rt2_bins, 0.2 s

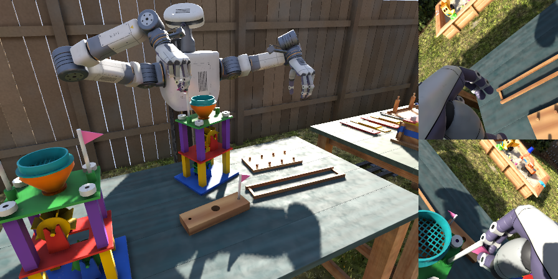R 485 -170 381, 5 3 -100, 93 36 6, 0, tips 15 39 124, 24 52 125, 7 52 125, -10 43 56, -22 42 51. L 479 320 302, 0 0 -100, -100 0 0, 60, tips 15 -9 124, 24 -84 125, 6 -84 125, -10 -40 66, -22 -40 59. Base. Camera 1243 -389 529, -85 34 -40, 39 92 -4

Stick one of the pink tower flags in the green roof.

0 128 128 124 128 128 128 255 129 128 128 128 128 128 128 128 128 128 128 128 128 128 128 128 128 128 128 128 128 96 128 128 128 128 128 128 128 128 128 128 128 128 128 128 128 128 128 128
